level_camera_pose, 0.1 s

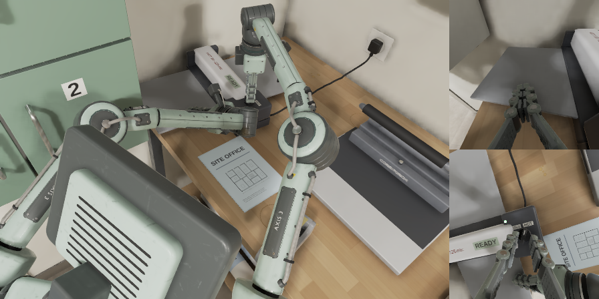R 107 598 735, 6 99 14, 1 14 -99, 24. L -59 676 726, -60 49 64, 67 -13 73, 0. Camera 724, 4 76 65, 100 -6 0
R527649434506599514501514401024 L485669431440549564567487573000

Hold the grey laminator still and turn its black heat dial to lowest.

R527651434505599513501513401000 L485670431441550563567488573000
